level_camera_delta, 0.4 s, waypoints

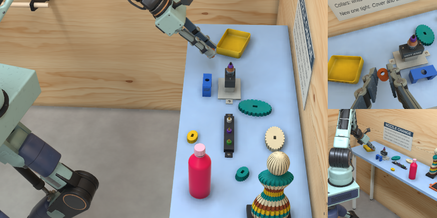R 88 923 1204, 69 71 -9, -10 -3 -99, 22. Base. Camera 1723, -3 69 72, 100 5 0

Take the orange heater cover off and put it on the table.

R499552501501500500478 B500500500
